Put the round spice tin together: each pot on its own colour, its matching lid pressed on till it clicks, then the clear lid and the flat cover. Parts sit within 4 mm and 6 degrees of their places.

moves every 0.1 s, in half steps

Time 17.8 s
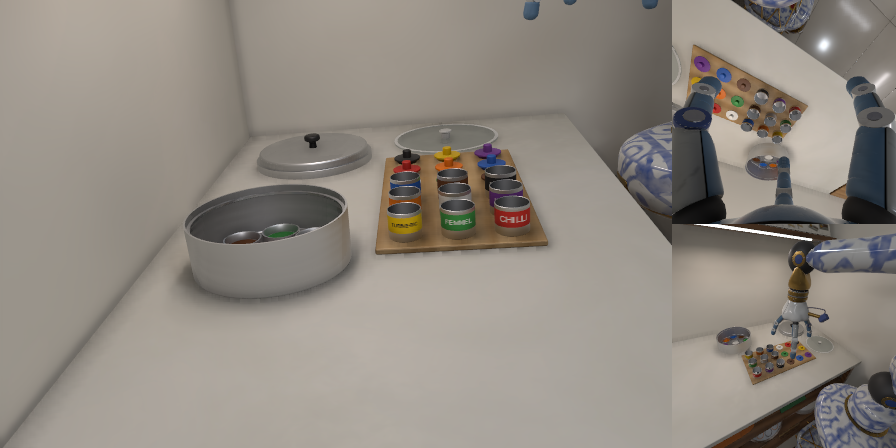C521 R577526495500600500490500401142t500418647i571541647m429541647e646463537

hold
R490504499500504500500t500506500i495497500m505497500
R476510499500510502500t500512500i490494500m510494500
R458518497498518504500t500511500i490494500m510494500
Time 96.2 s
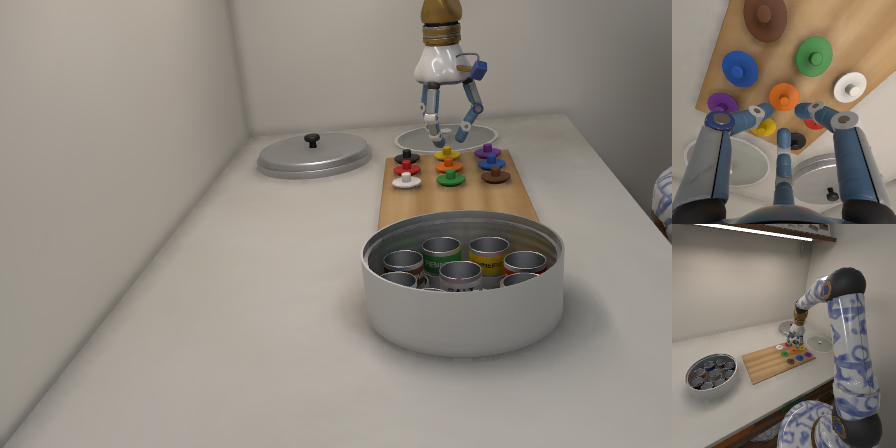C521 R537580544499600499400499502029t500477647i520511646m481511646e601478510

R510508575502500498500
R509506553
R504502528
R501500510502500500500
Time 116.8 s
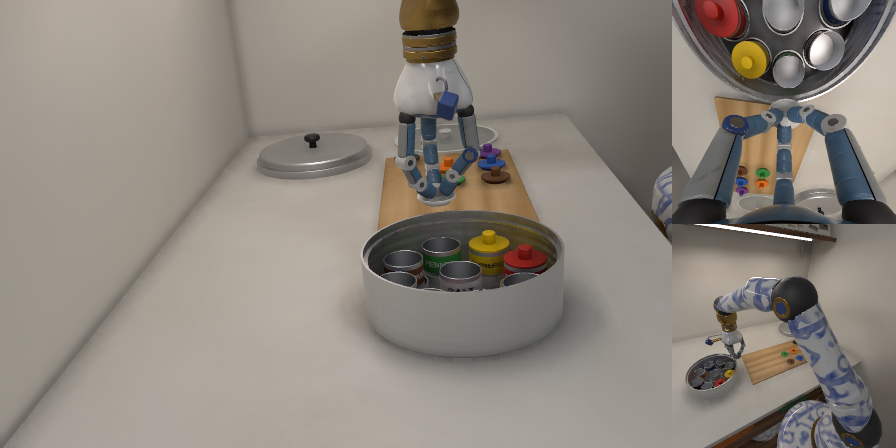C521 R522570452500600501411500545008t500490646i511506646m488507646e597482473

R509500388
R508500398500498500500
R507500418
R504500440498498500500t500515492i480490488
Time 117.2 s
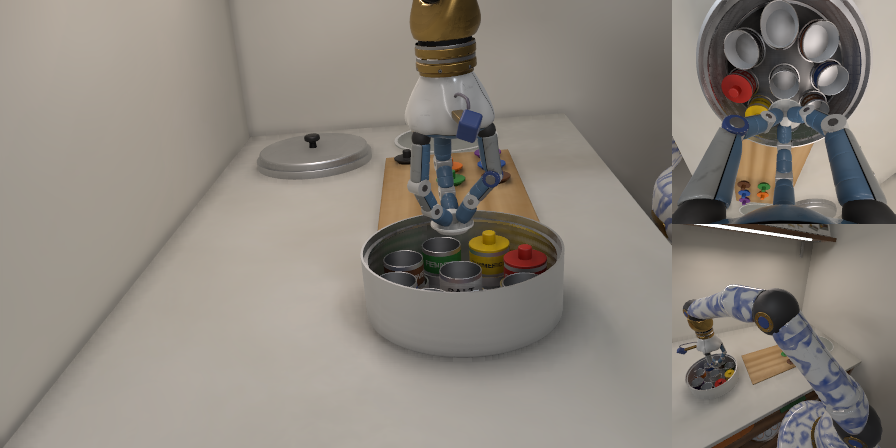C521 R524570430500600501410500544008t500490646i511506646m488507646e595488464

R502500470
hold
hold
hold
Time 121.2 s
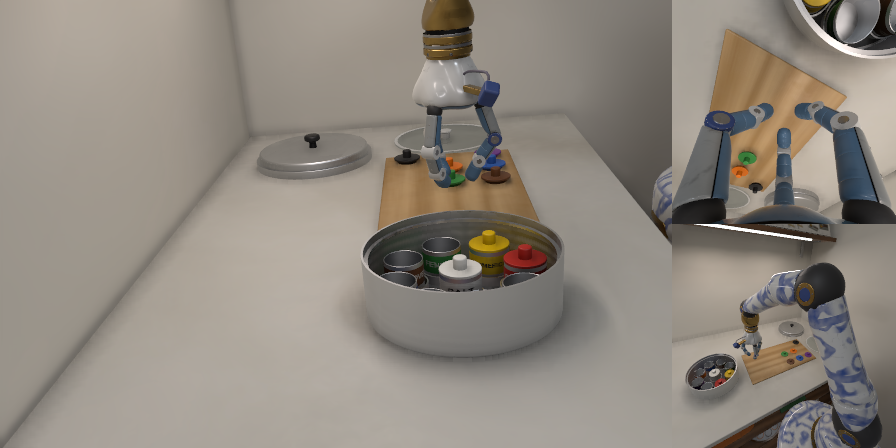C521 R530574478499600500401499512029t500477646i519511646m480512647e603475485

R510518607500480498500
R510518605500480500500
R512518605500480500500
R512516605502480500500
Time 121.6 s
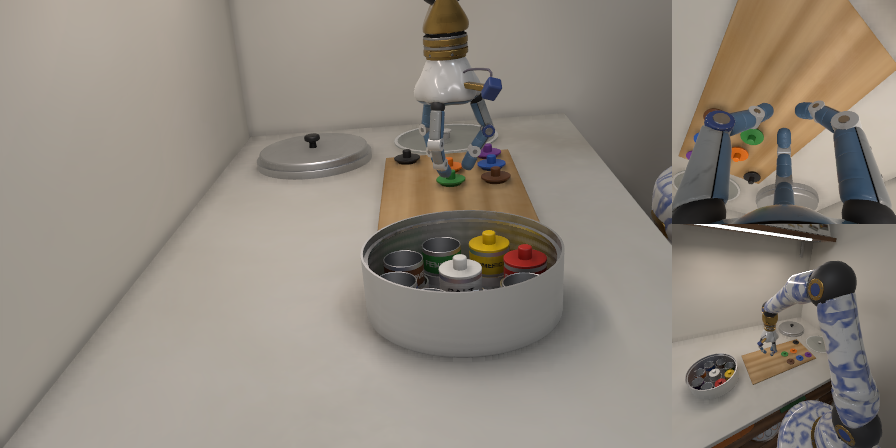C521 R533578500500600500400500497030t500477646i520512646m480512647e603475494

R510516601502482500500
R507516591500484500500
R506512572500488500500
R505508552502492500500
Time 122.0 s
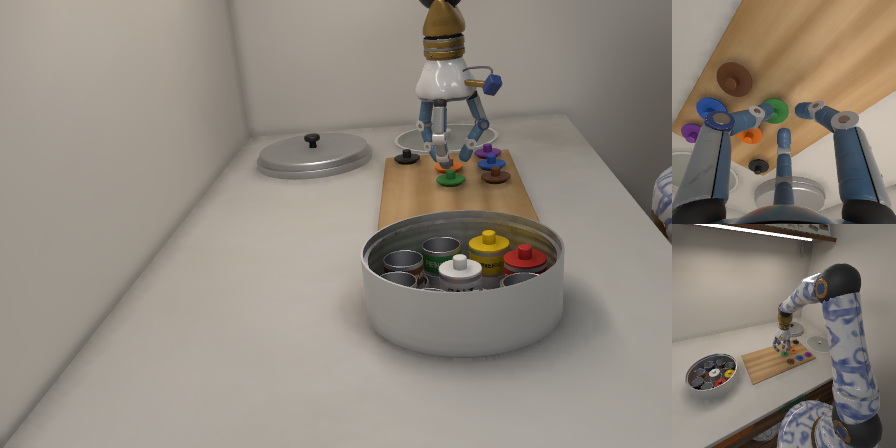C521 R535581519500600500401500485030t500477646i520512646m480512647e602476501

R504504528
hold
hold
hold
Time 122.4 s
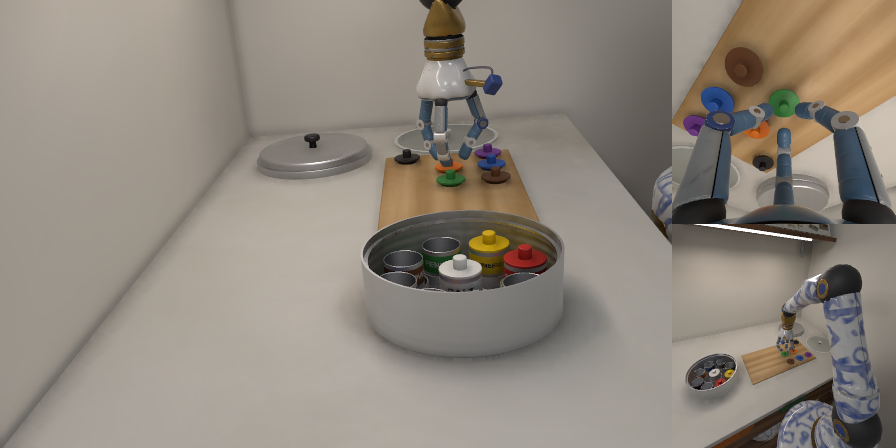C521 R535582523500600500401500483030t500477646i520512646m480512647e602476503

hold
R500514498t500502500i498499500m503498500
R502530498498500500500t500504500i496498500m505497500
R500534498
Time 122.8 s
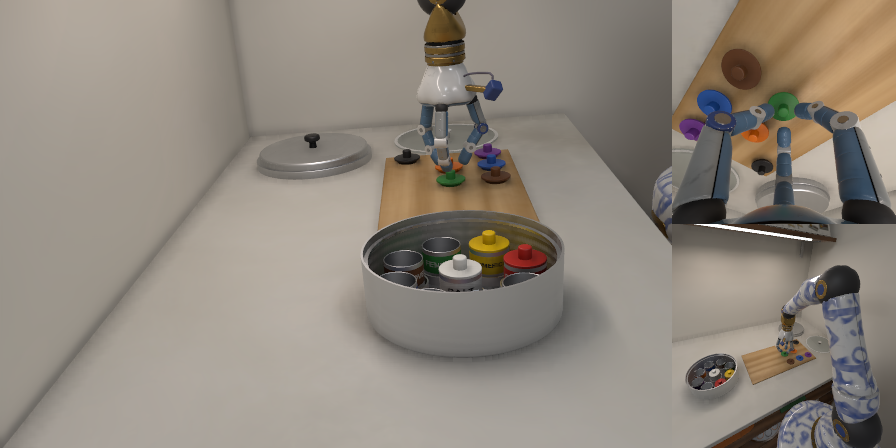C521 R536585523500600500401500483026t500479646i519511647m482510647e601477503

R502528500t500504500i496498500m505497499
R502516500t500504500i496498500m505497499
Rt500504500i496498500m505497500
R500500500t500504500i496498500
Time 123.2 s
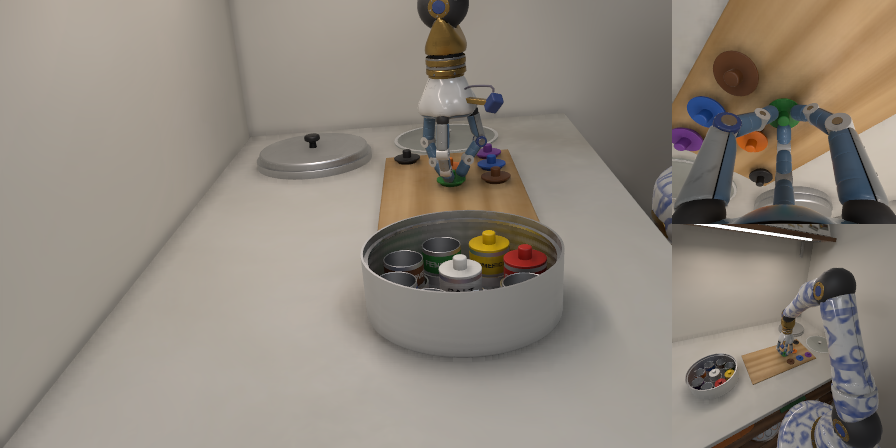C521 R536588523500600500401500483015t500484646i514508647m488507647e599478503

Rt500504500i496497500m499501500
Rt500499500i496497500
R500498500t500502499i497498498m504498498
R500486500t500509496i490494494m513493494
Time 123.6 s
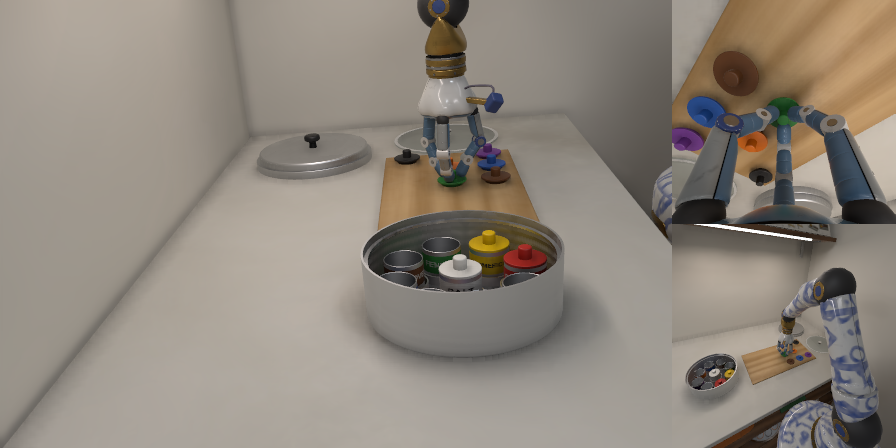C521 R536588523500600500401500483013t500485647i511507647m488507646e599478503

R498470496t500515492i484491489m519489489
R496458472500494500500t500512494i487493492m514491492
R491456445500488500500
R485462419500482500500i488493493m512491493
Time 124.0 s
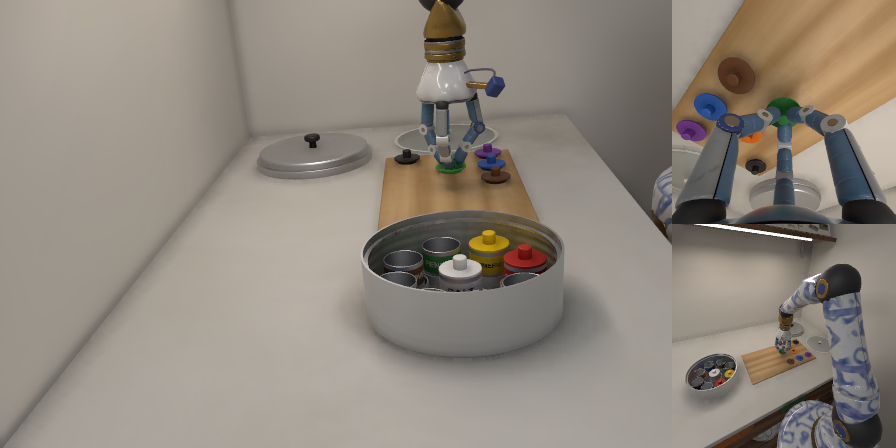C521 R535581517500600500402500479009t500487646i511506646m490507646e602475501

R482470401500476500500
R482478395500472500500
R482480393500472500500
R482480395500472500500
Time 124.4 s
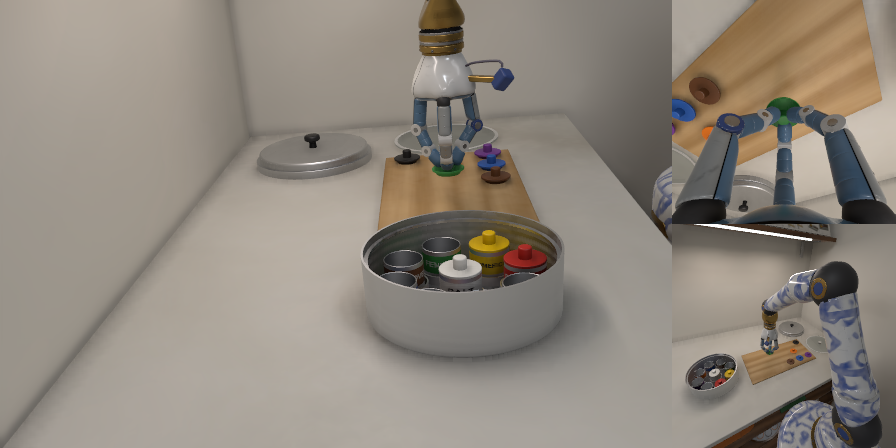C521 R530575496499600500408500461009t500487646i511506646m490507646e603475494

R482480393500470498500
R482482393498470500500i488492493m512490492
R480484395498470500500
R482486395498470500500t500512494i487492492m513489491
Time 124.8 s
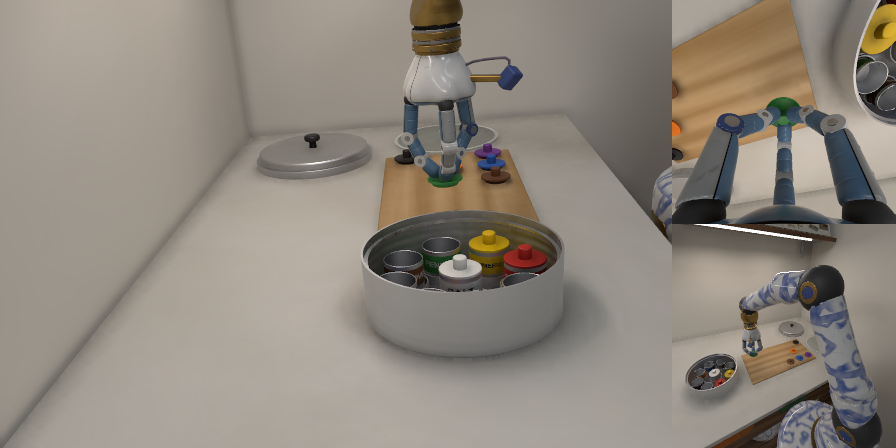C521 R526571473500600500418500442009t500487646i511506646m490506646e600477487

R482490393500472500500i486491491m514489490
R482492397500474502500t500514493i484490490m516488489
R484496405498478502500
R488498427498484500500t500515492i484490489m516487488
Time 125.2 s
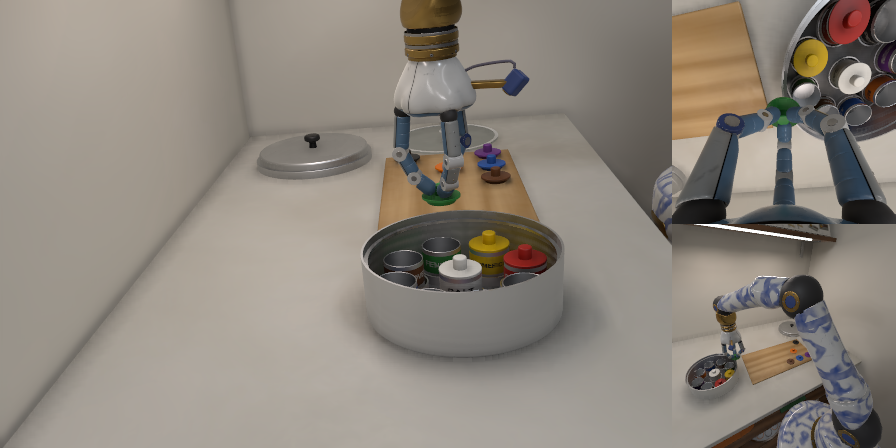C521 R522570451500600500431500428009t500486646i511506646m491506646e595482479

R491500447500488500500t500516492i483489489m517486488
R496500472
R499500490
R500500500498500500500
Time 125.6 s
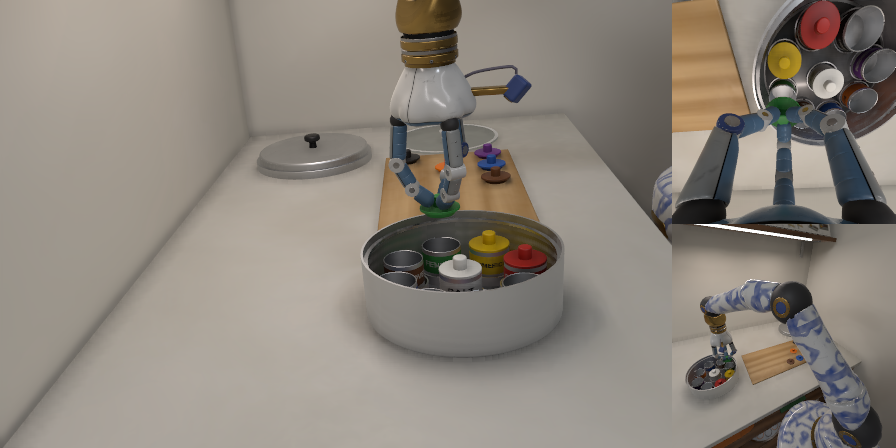C521 R521570444500600501435500424009t500486646i511505646m491505646e592485476

hold
hold
R500524504
R498548506
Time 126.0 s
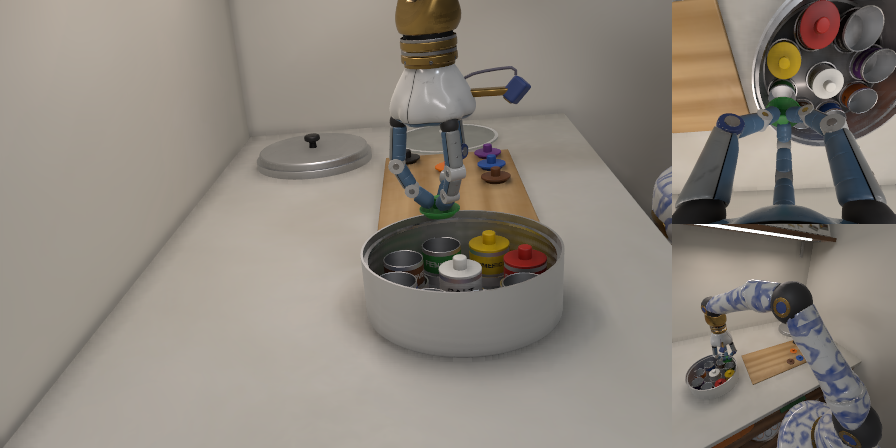C521 R521571444500600500435500424009t500486646i511505646m491505646e592485476

R498552504
R500538502
R502528500
R500522500
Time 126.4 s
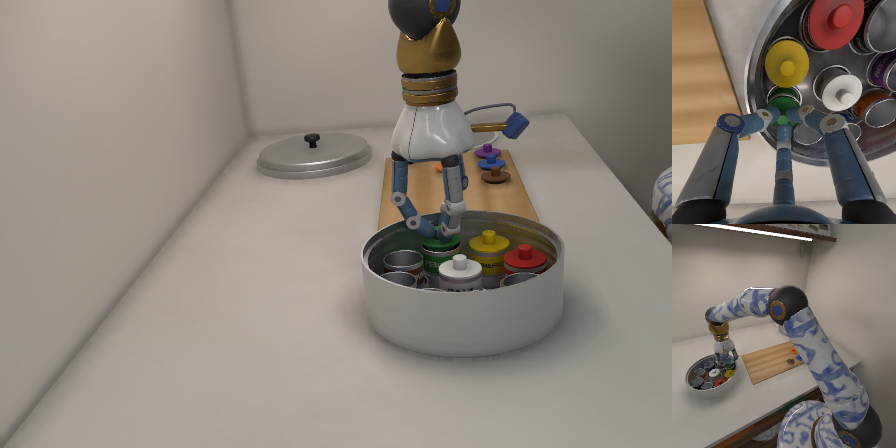C521 R521581445500600500435500424009t500486646i511505646m491505646e589488476

R500522500t500517491i484490489m516486488
R500526500
R500526500500500500500t500516492i482490488m519489488
R498522500
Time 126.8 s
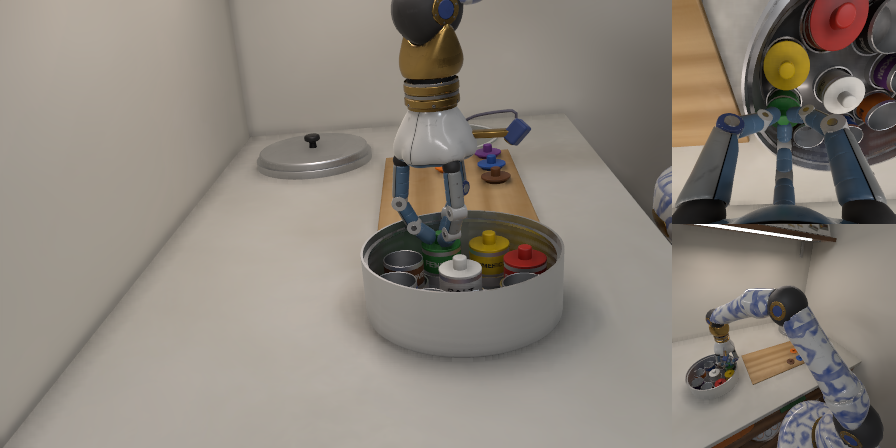C521 R521582445500600500435500424008t500487646i511506646m491506646e589488476

R498504502
R496486502
R496482502
R500486500
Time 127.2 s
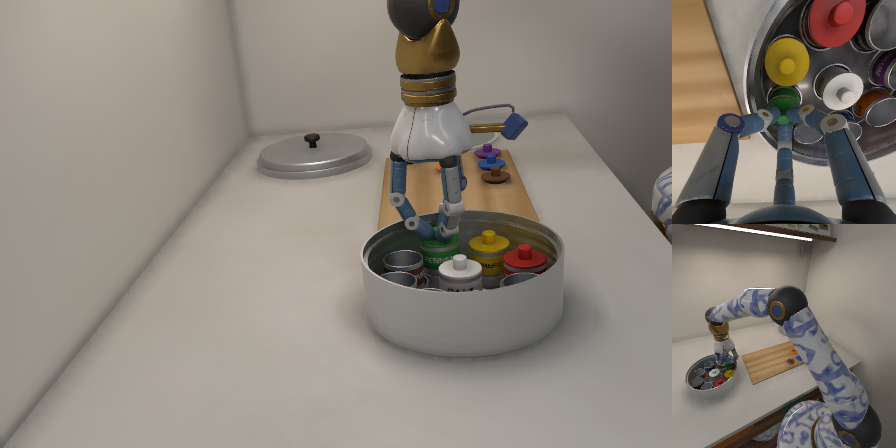C521 R520580445500600500435500424008t500487646i511505646m491506646e590488476

hold
hold
hold
R502508500t500512494i486493492m514490491
R502514500t500504498i495497497m505497497
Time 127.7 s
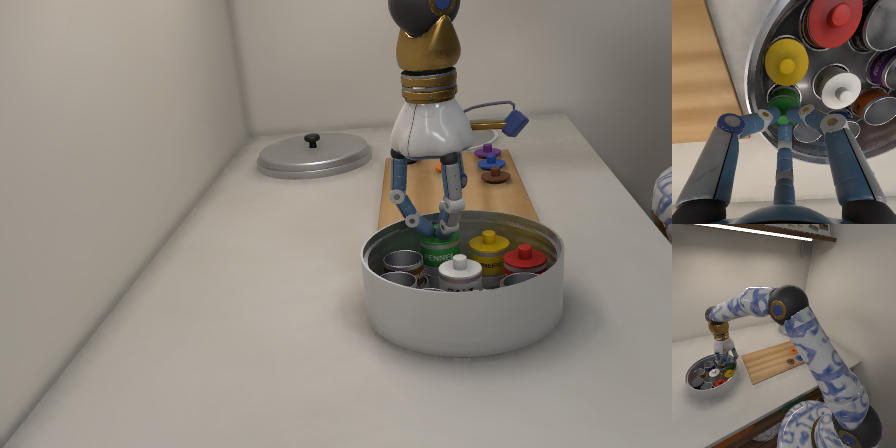C521 R520580445500600500435500424009t500486646i511505646m491506646e590487476

R502512500t500499500i501500500m499500500
Rt500499500i501501500m499501500
R500498500t500498500i501501500m498501500
R500494500t500498500i501501500m498501500
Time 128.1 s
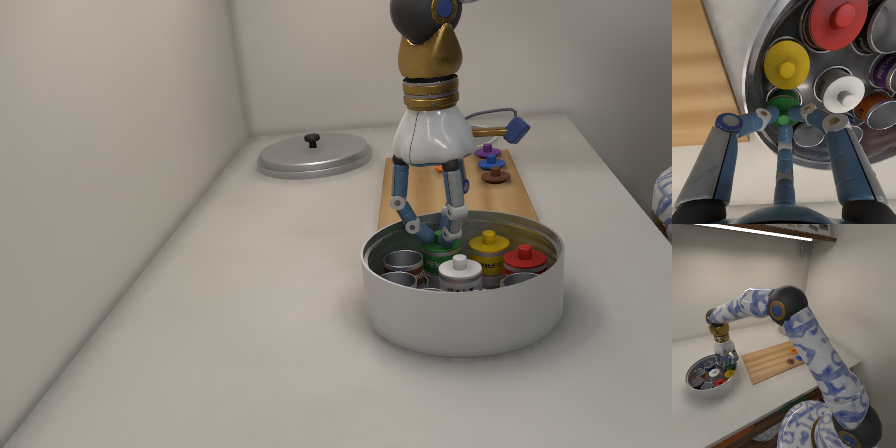C521 R521581445500600500435500424013t500484647i513507646m490508646e590488476

R500484500t500494500i504503500m493503500
R500474502t500493500i506504500m492504500
R503464510t500495500m493503500
R511460525500498500500
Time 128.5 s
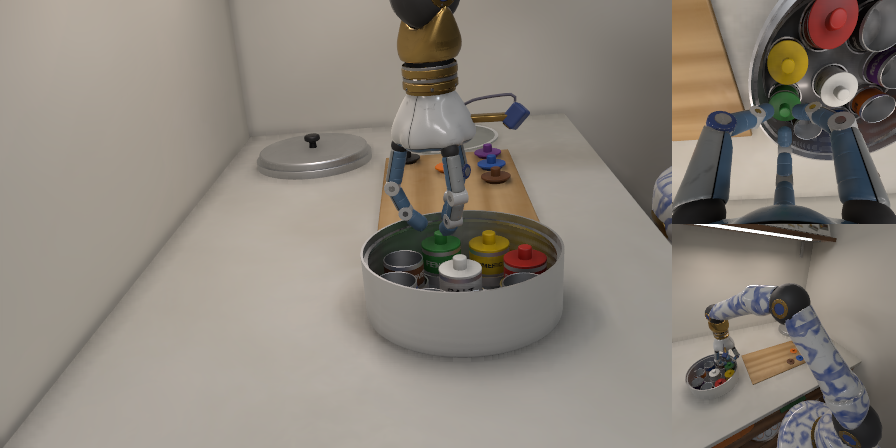C521 R521576446500600500435500424027t500478647i518510646m482511646e591486477

R521468551500494500500
R531484578500490500500i501501500m499500500
R538496594500488500500
R540502599500488498500
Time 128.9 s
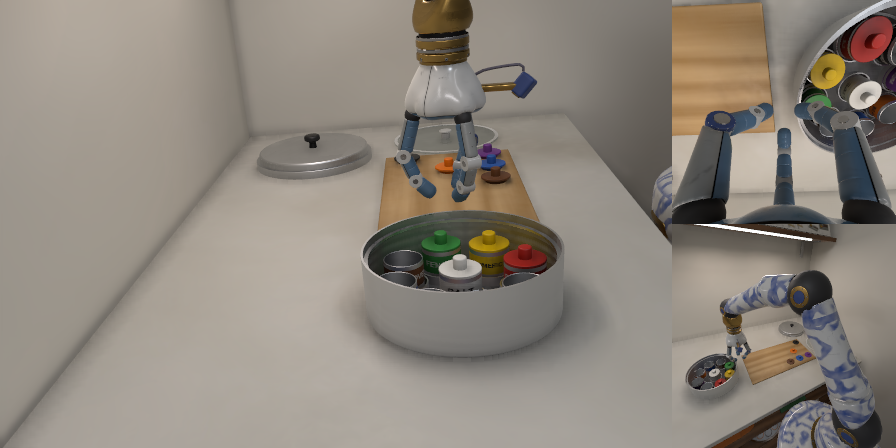C521 R527572460499600499440499420029t500477647i520511646m481512646e599478485

R540508597502486498500
R540514597502486498500
R540516597502486500500
R538516596500486500500
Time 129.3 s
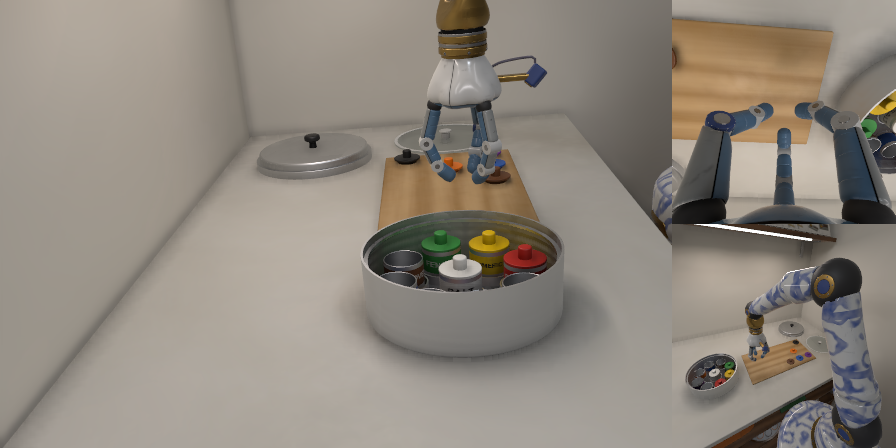C521 R536575481499600500448499415030t500477647i520511646m481512646e607473493

R538516596500486498500
R538516596500486498500
R538516596502488498500
R538516596502488500500
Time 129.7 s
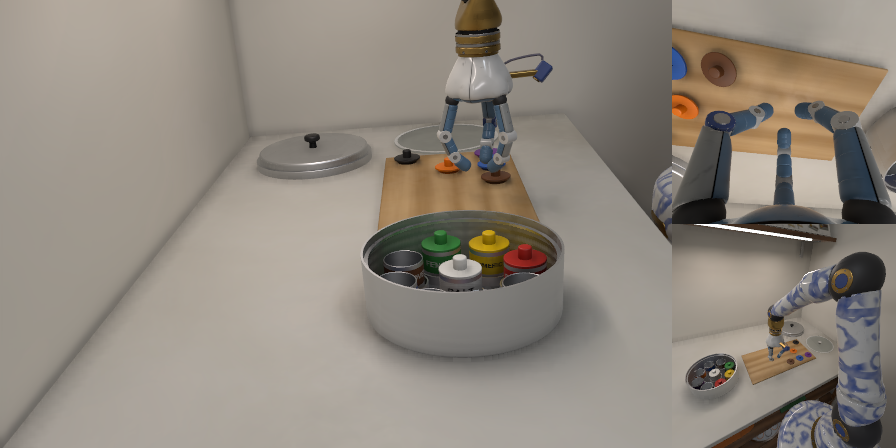C521 R544578501500600499457499410030t500477647i520511646m480512646e612470499

R536516592502488500500
R533514582502490500500
R526512566500492500500
R519508547
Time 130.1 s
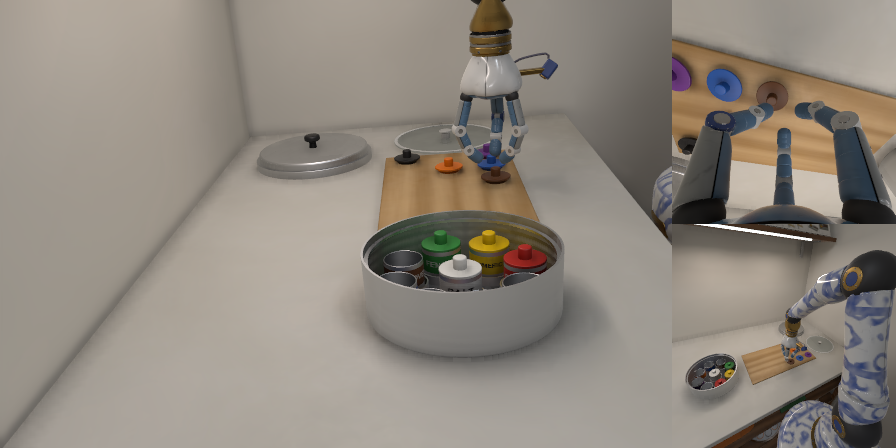C521 R552581518499600500464499407030t500477647i520511646m480512646e615469505

R511504525502498498500
hold
R500500500
R500500500500500500500
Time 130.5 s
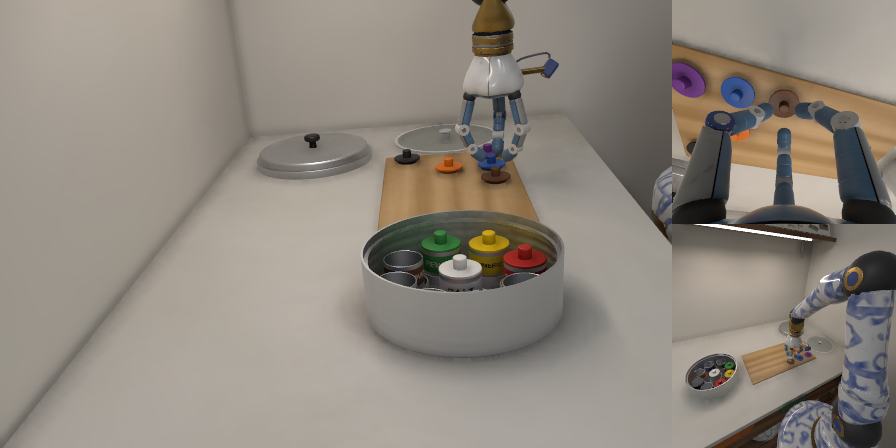C521 R553582521500600500465500406030t500477647i520511646m480512646e616469505

hold
hold
R502514500t500503500i498499500m502499500
R502528500t500505500i496498500m504498500
R502532500t500505500
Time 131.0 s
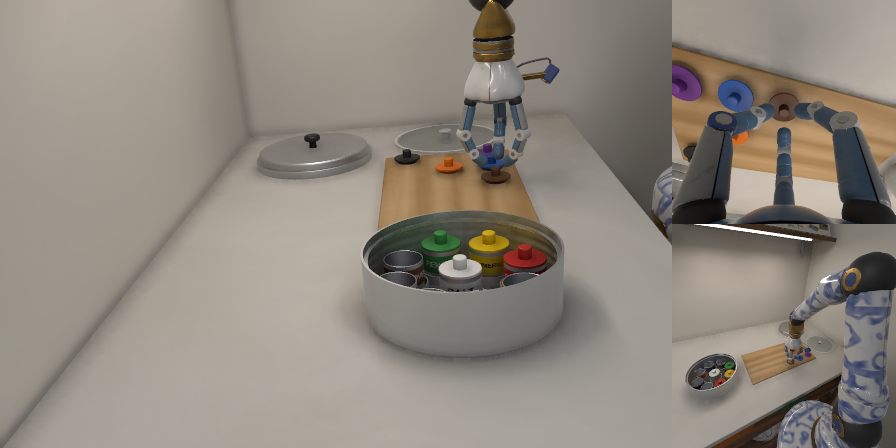C521 R553585521500600500465500406026t500480647i519511646m482511646e614470506

R500526500t500505500i496498500m504497500
R502516500t500505500i496498500m504497500
R500506500t500505500i496498500m504497500
Rt500505500i496498500m504498500
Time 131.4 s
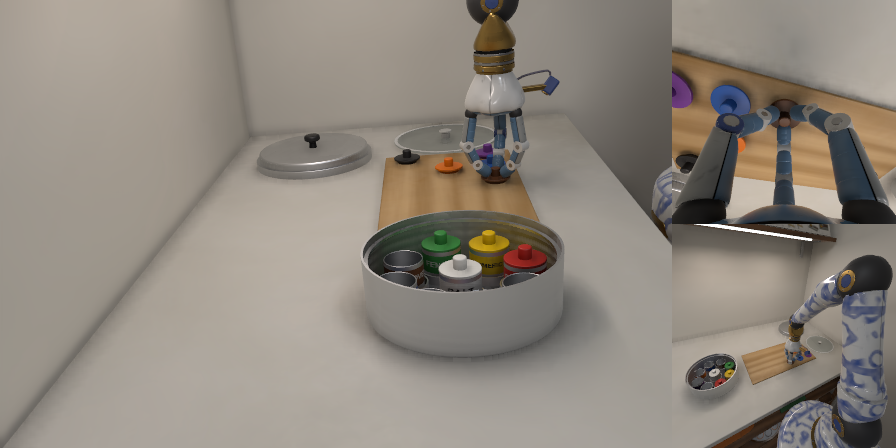C521 R553588521500600500465500406015t500486647i514508647m486508647e612471507

Rt500505500i496498500m500499500
Rt500500499i496497500m499500500
R500498500t500504498i496497498m505497498
R500484500t500509495i489493493m514492493
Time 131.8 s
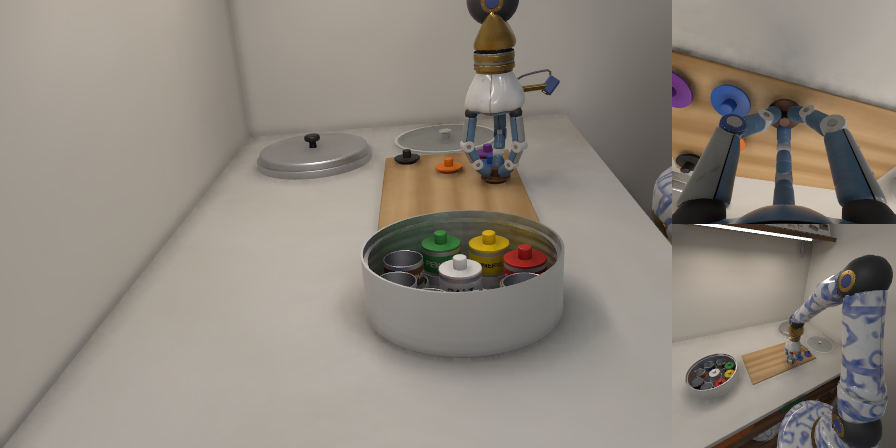C521 R553588521500600500465500406012t500487647i511507647m486508647e612471507

R498468496t500515492i484491489m520489488
R486458471500496500500t500512494i487493492m515491491
R471456444500494500500
R461464421500490500500i486493492m515491491
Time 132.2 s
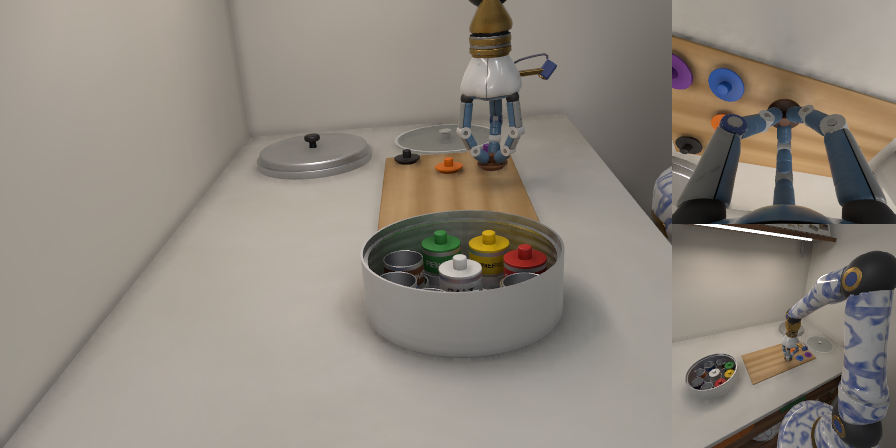C521 R550580516500600500467500406009t500489646i511506646m488507646e615469504

R455474409500486500500t500513493i484492490m517490489
R450480403500486500500t500514492i483491489m518489488
R448480399500486500500t500515492i482491488m519488487
R450482401498484500500
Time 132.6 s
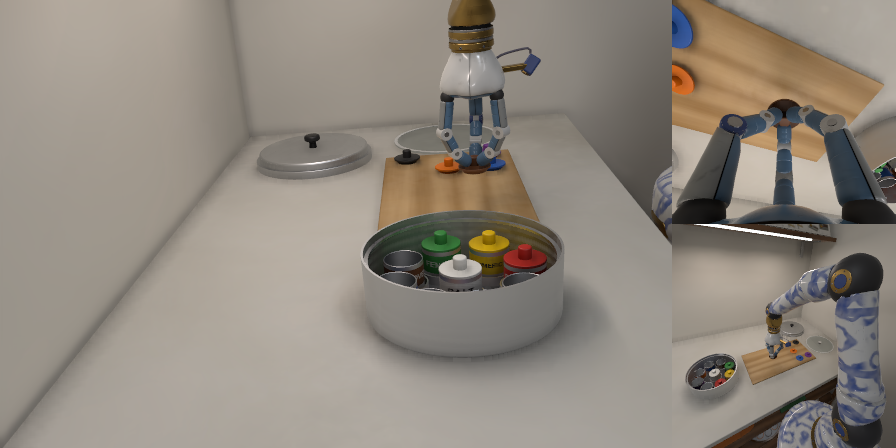C521 R540575496500600501477501403009t500489646i511506646m488507646e610471499

R452482401498484500500
R452482401498484500500t500515492e462522466
R450482399500482502500i482491488
R450486401500484502500
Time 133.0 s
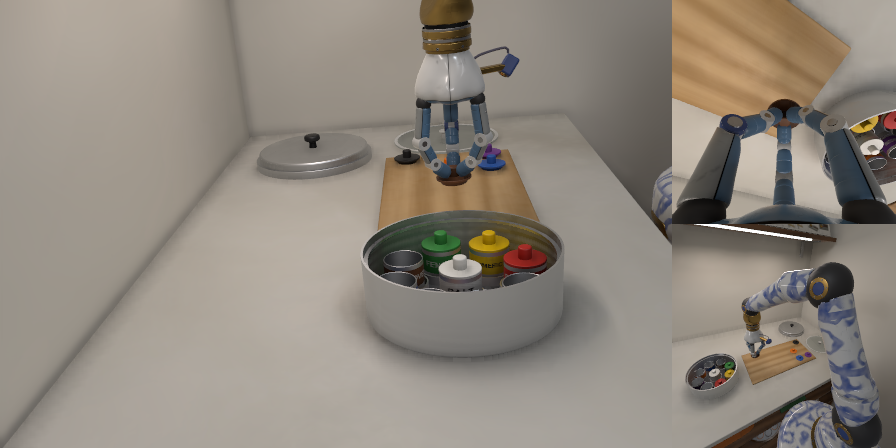C521 R529572475500600501489501401008t500489646i511506646m488507646e601476492

R450490401498484502500
R450494401498484500500
R448496401500486502500
R450500405500486502500
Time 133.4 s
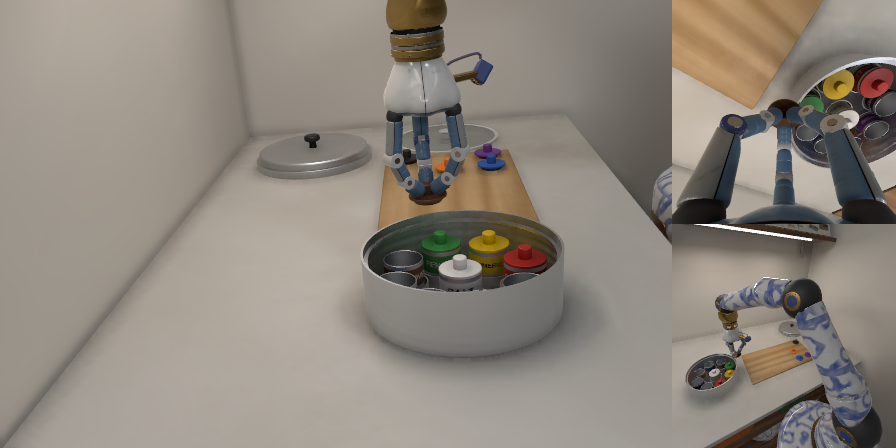C521 R518570454501600501500501400008t500489646i510506646m488507646e590485483

R455500411498488502500
R464500430498490502500
R477500451
R488500473500496502500
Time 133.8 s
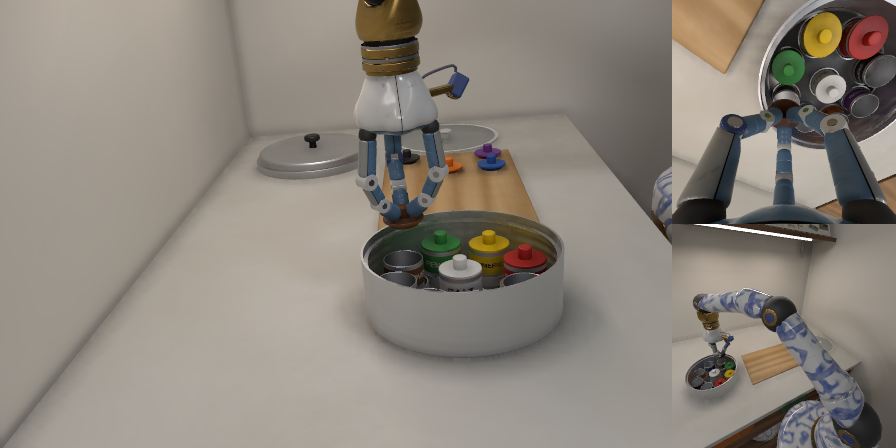C521 R511570440500600501507501400008t500489646i510506646m488507646e582497474

Ri481491488m519487487
hold
hold
R500524502
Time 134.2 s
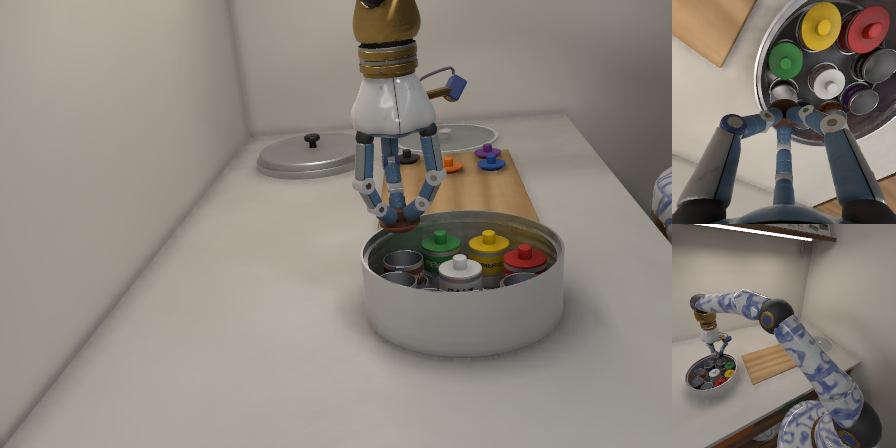C521 R509570437500600501508501400008t500489646i510506646m488507646e582497473

R500546504
R500548504
R500536502
R502528500
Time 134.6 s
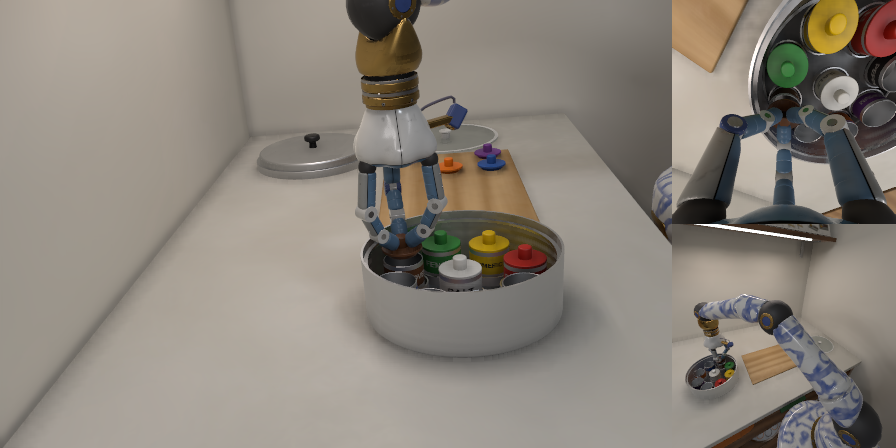C521 R509579438500600501508501400008t500489646i510506646m488507646e581499474

R500524500
R500522500
R500526500
R500526500
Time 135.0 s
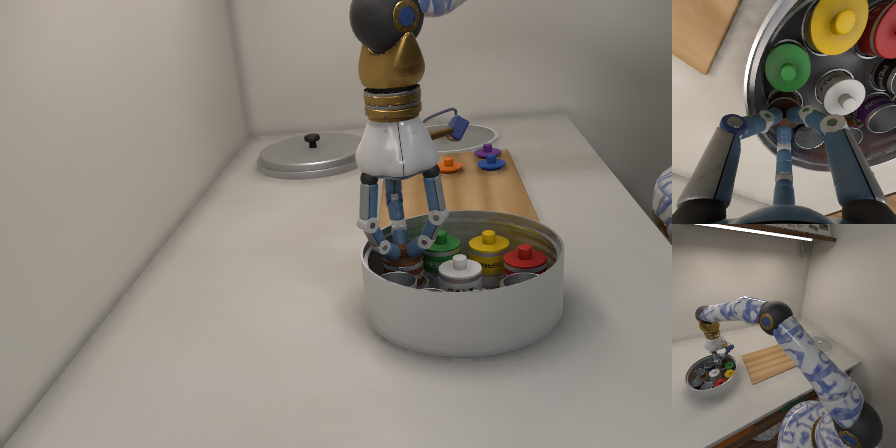C521 R509582438499600500508500400008t500489646i510506646m488507646e580499474

R500522500t500515492i482490488m520488488
R498504500
R498484498
R498482498
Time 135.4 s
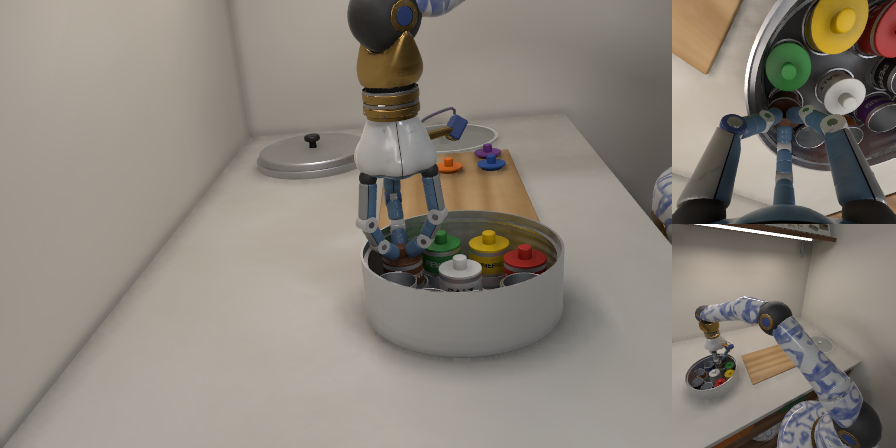C521 R509581438500600501508501400008t500489646i511506646m488507646e580500474

hold
R500496500
hold
hold
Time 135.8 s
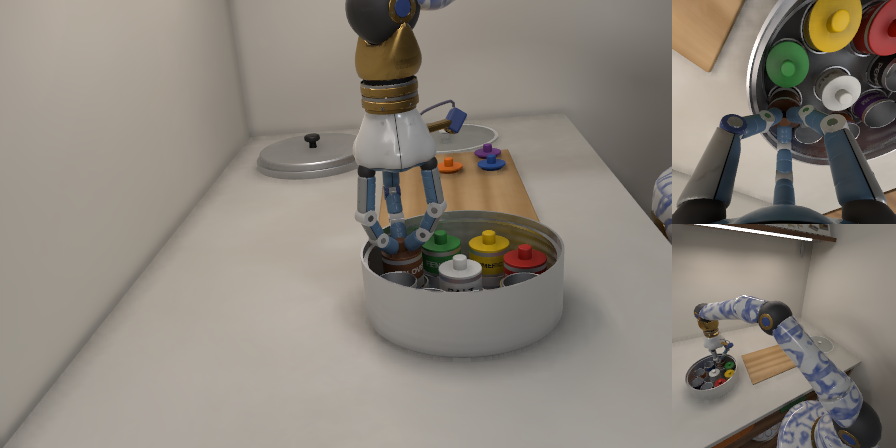C521 R509579438500600501508501400008t500489646i511506646m489507646e580499473

hold
hold
R502508502t500508496i490495495m510494494
R502514502t500499500i499500500m501500500
R502512502i501500500m499500500
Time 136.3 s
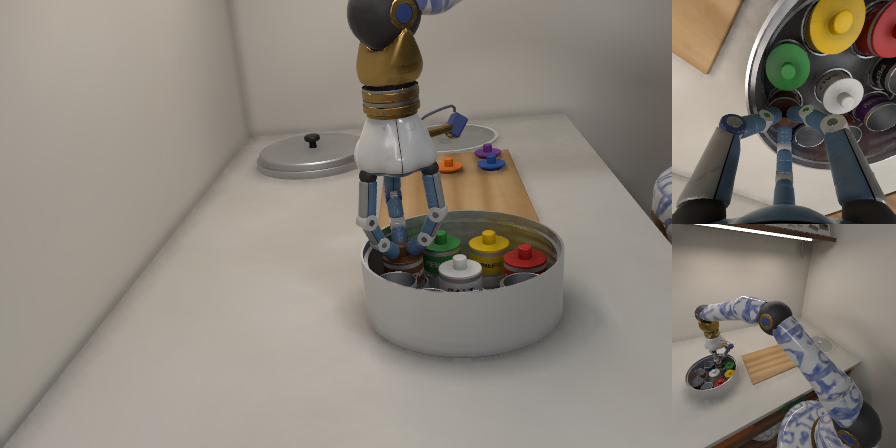C521 R509581438500600501508501400011t500488646i512506646m487508647e580499474

Rt500499500i501501500m499501500
R500498500t500499499i501501499m498501499
R500492500t500498499i502501499
R500484500t500491500i507504500m493504500
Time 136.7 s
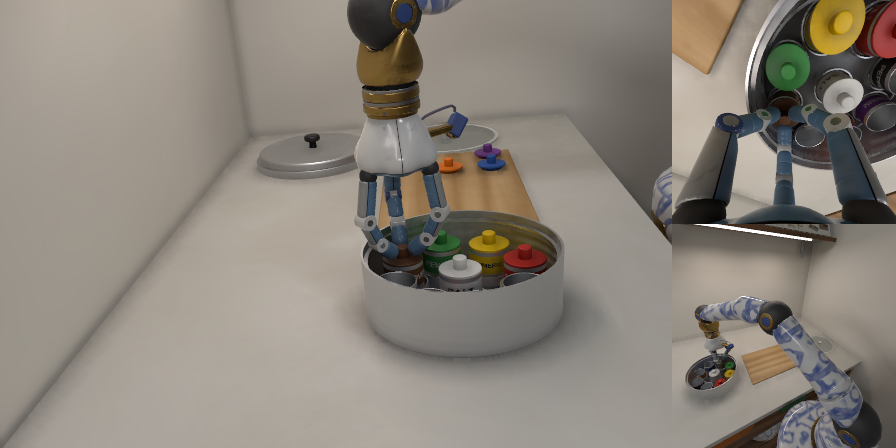C521 R510580438500600501508501400015t500486646i514507646m486509646e580499474

R502474502m494503501
R505464510
R510458527t500497500
R523468555500496500500
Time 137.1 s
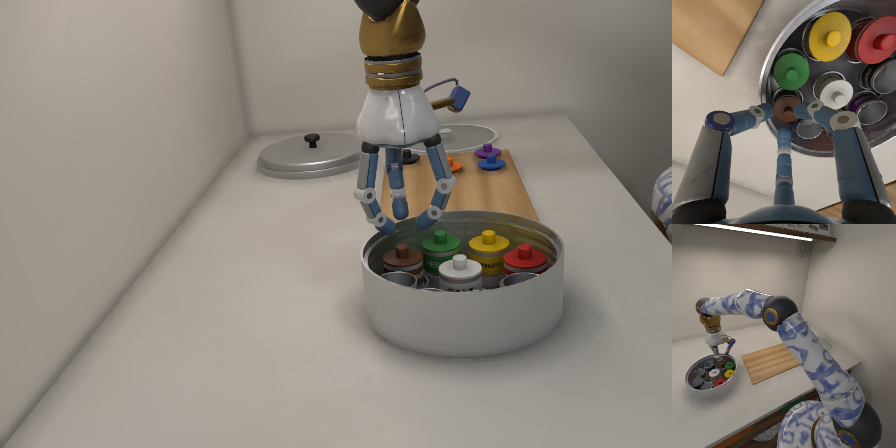C521 R511573442499600500508500400029t500477646i520511646m481512647e583495476

R535484582500494500500
R542494597500494500500i500501500
R544498599500494502500
R544504599500492502500
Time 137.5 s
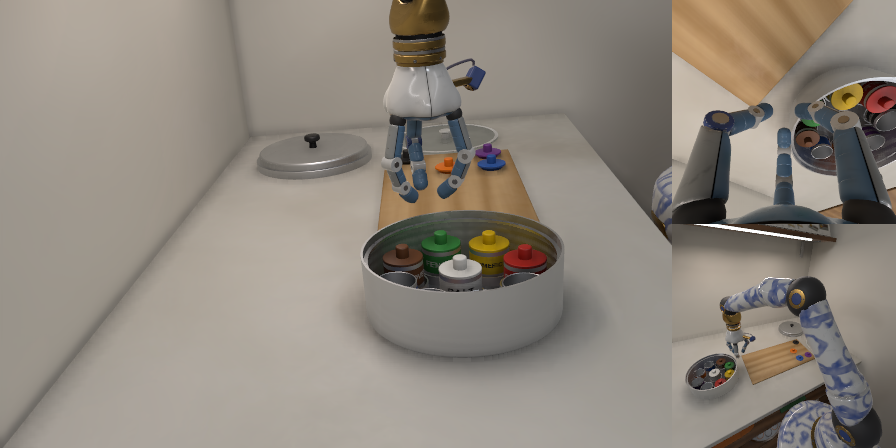C521 R520572462497600500513500401030t500477646i520512646m480512647e592483487

R544506599502492500500
R544508599502492500500
R544512599502492500500
R544512601502492500500
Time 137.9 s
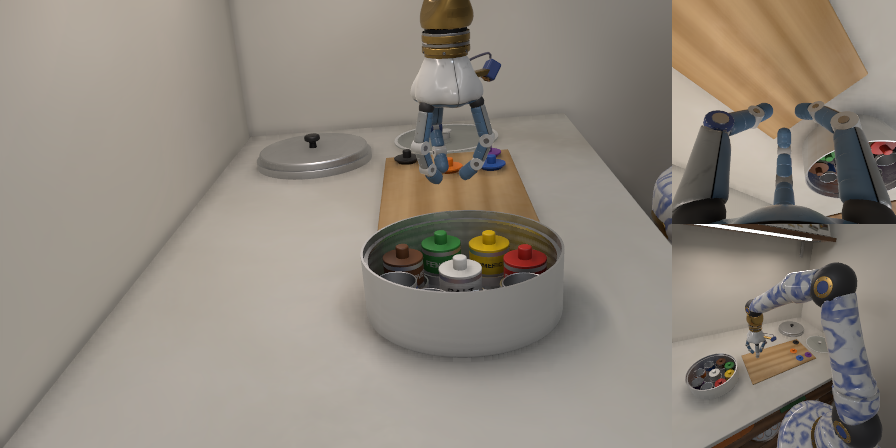C521 R530574483496600500519501402030t500477646i520512646m480512647e602475496

R542512599502492500500
R542512599500492502500
R544514599500492502500
R544514599502492502500
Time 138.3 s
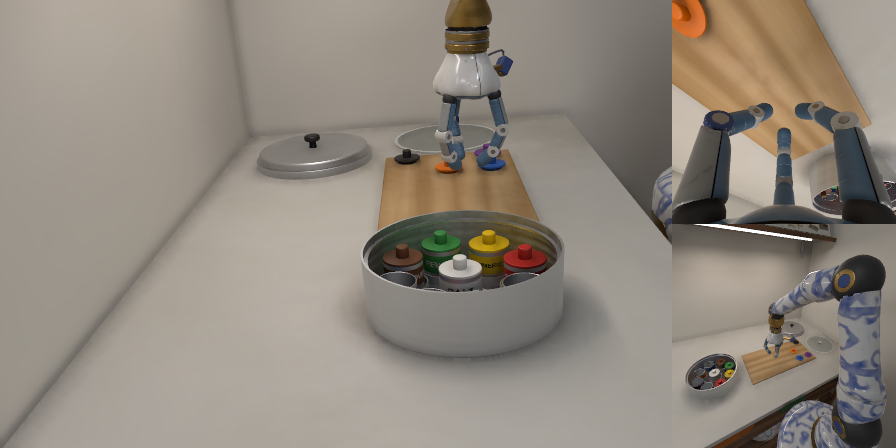C521 R539577504495600500525501403030t500477646i520512646m480512647e611471503

R544514599502492500500
R542512599502494500500
R542512599502494500500
R540512595502494502500
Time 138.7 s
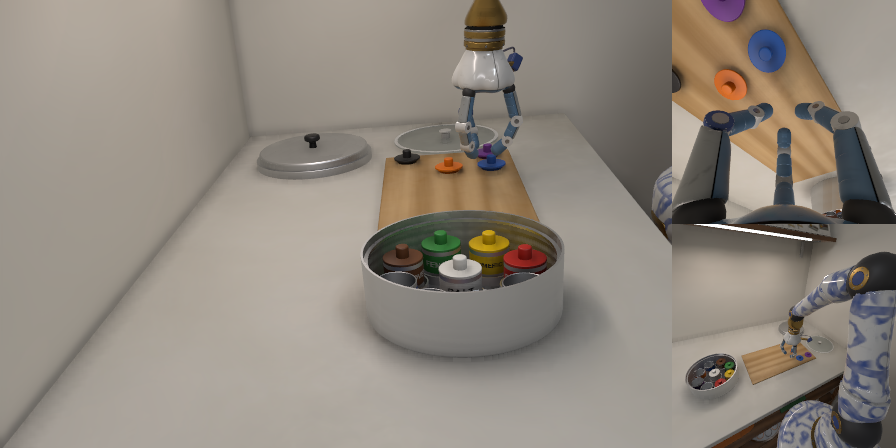C521 R548580522494600501529502404030t500477646i520512646m480512647e616470508

R537512584502494502500
R530508568
R523506547500496500500
R512504527
